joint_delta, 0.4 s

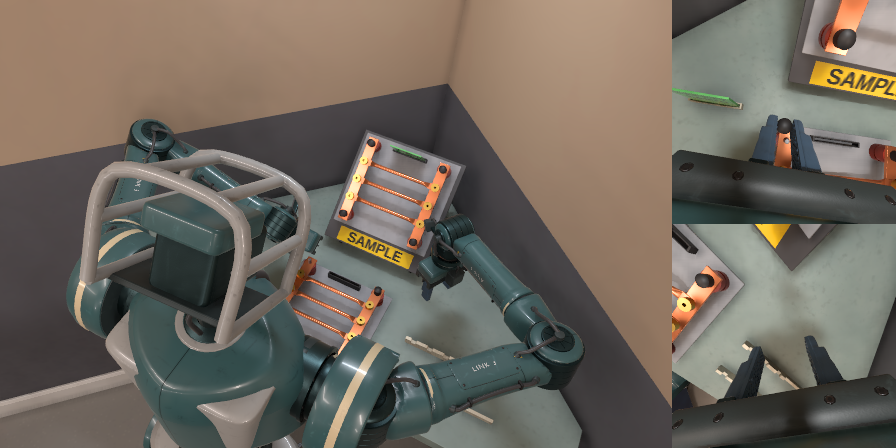R joints 85 48 -96 100 -95 81 -8, 470 -223 123, 1 1 -100, 86 -50 0, 50. L joints 93 33 -117 119 46 -67 98, 458 103 104, 51 -3 -86, -5 -100 0, 17. Torso joints 486. Base. Camera -228 -315 1178, 56 28 -78, 47 -88 2

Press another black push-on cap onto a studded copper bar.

R499500500500500500501500 L479470504518482453564483 B500500500
